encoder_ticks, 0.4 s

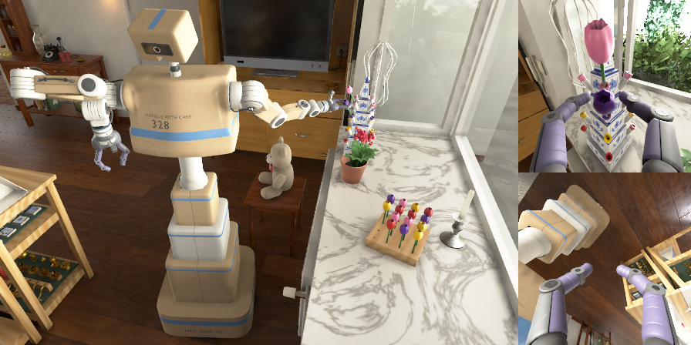R joints 120 30 -91 131 -84 37 -116, 244 -205 435, -15 -5 -99, 62 -78 -5, 36, tips 0 -27 146, 0 26 147. L joints -46 12 127 46 -11 4 118, -506 749 353, -54 83 -10, 84 54 -1, 42, tips 0 30 146, 0 -29 147. Torso joints 576. Base. Camera 1269 385 1110, -82 -5 -56, -5 100 -2
3410,2385,1010,3544,1095,2464,731,36,0,-27,146,0,26,147,1526,2188,3489,2575,1925,2089,3385,42,0,30,146,0,-29,147,576,0,0,2048

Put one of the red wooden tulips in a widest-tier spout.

3410,2386,1010,3544,1095,2464,730,36,0,-27,146,0,26,147,1567,2117,3498,2745,1906,2003,3402,42,0,30,146,0,-29,146,576,0,0,2048
